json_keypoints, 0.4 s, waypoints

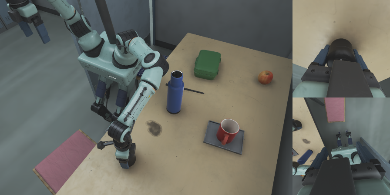R 297 10 446, 0 0 -100, 0 -100 0, 94. L 402 450 20, 0 0 -100, 91 41 0, 74. Camera 650 740 845, -54 -36 -76, -51 86 -4
{"right": {"points": [296.9, 10.0, 566.0, 297.0, 67.0, 446.0, 296.8, -47.0, 446.0]}, "left": {"points": [402.1, 449.3, 140.1, 444.5, 468.8, 20.0, 358.9, 430.5, 20.2]}}

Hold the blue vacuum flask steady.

{"right": {"points": [295.7, 12.3, 563.5, 295.4, 70.4, 444.0, 296.8, -43.6, 442.9]}, "left": {"points": [401.9, 449.3, 145.1, 440.0, 466.8, 25.1, 363.4, 432.5, 25.2]}}
